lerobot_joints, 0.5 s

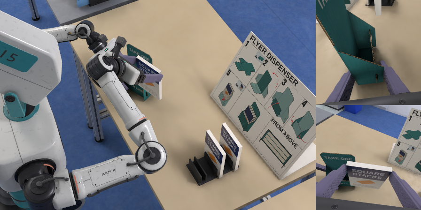R joints 89 5 -65 108 -130 98 65, 487 99 243, 67 31 -67, 42 -91 0, 104. L joints 6 59 -5 111 -85 61 -44, 472 239 25, 40 -68 -61, -86 -50 0, 58. Torso joints 317. Base. Camera 99 -971 1573, 22 55 -80, 92 -39 -1
{"right_j1.pos": 88.9, "right_j2.pos": 5.2, "right_j3.pos": -65.1, "right_j4.pos": 107.8, "right_j5.pos": -130.1, "right_j6.pos": 98.1, "right_j7.pos": 65.0, "right_grip.pos": 82, "left_j1.pos": 5.9, "left_j2.pos": 58.6, "left_j3.pos": -5.4, "left_j4.pos": 111.0, "left_j5.pos": -85.1, "left_j6.pos": 61.4, "left_j7.pos": -44.2, "left_grip.pos": 45, "t1.pos": 317.2, "forward.pos": 0.0, "left.pos": 0.0, "turn_left.pos": 0.0}

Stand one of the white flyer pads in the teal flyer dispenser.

{"right_j1.pos": 90.8, "right_j2.pos": -8.5, "right_j3.pos": -68.8, "right_j4.pos": 96.1, "right_j5.pos": -133.1, "right_j6.pos": 93.9, "right_j7.pos": 65.7, "right_grip.pos": 77, "left_j1.pos": 6.1, "left_j2.pos": 58.4, "left_j3.pos": -5.9, "left_j4.pos": 110.4, "left_j5.pos": -84.9, "left_j6.pos": 61.8, "left_j7.pos": -44.6, "left_grip.pos": 42, "t1.pos": 317.0, "forward.pos": 0.1, "left.pos": 0.0, "turn_left.pos": 0.0}
